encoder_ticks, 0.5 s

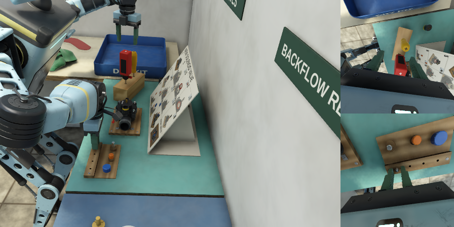R joints 122 59 -110 138 77 -77 76, 347 -234 31, 0 0 -100, 6 -100 0, 20. L joints 136 56 -81 125 -69 102 -36, 389 234 250, 0 0 -100, 95 -32 0, 69. Torso joints 368. Base. Camera 580 -1047 703, 2 84 -54, 100 3 8
3434,2717,793,3614,2921,1174,2918,20,3591,2680,1126,3475,1257,3214,1642,69,368,0,0,2048

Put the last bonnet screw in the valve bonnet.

3432,2715,793,3612,2919,1174,2918,6,3591,2680,1126,3474,1257,3214,1642,69,368,0,0,2048
